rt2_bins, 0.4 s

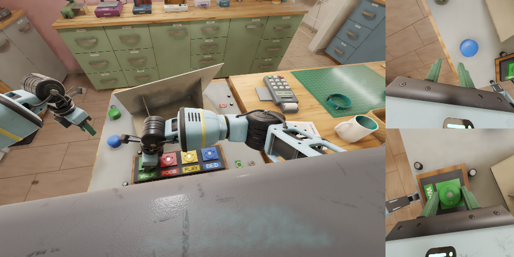R 363 132 52, 0 35 -94, 100 0 0, 54. L 503 348 123, 1 -1 -100, -57 -82 0, 39. Base. Head -9 54. Camera 106 -11 597, 58 -9 -81, -16 -99 0

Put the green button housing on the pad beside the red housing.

0 128 128 127 128 128 128 95 128 128 128 128 128 128 165 128 128 128 128 128
